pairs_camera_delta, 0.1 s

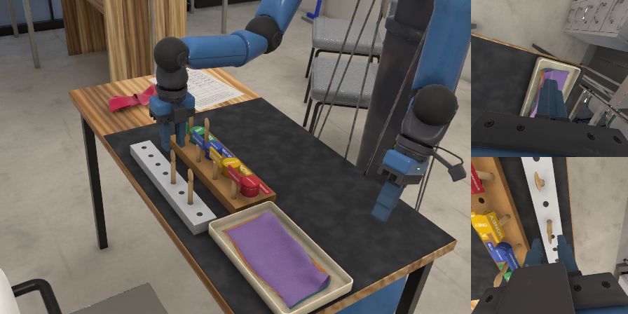R -150 -34 1187, -5 83 55, -85 25 -46, 27. L 280 107 951, -35 90 27, -65 -3 -76, 0. Base. Camera 790, 6 -83 -56

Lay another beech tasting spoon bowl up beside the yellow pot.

R: position x=+0 y=+2 z=+2 | L: position x=+0 y=+0 z=+0 | base forward=+0 left=+0 turn_left=+0.0
